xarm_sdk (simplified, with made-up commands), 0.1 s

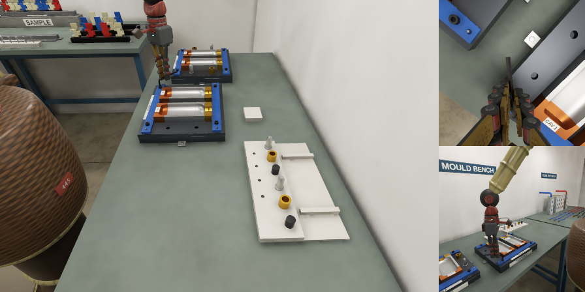R 342 503 87, 0 -3 -100, 77 -64 2, 5. Camera 629 -334 481, -7 74 -67, 100 9 -1
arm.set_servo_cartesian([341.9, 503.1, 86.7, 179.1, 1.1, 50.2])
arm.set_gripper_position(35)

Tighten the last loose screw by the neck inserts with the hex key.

arm.set_servo_cartesian([340.8, 503.5, 85.7, 179.1, 1.2, 54.7])
arm.set_gripper_position(0)
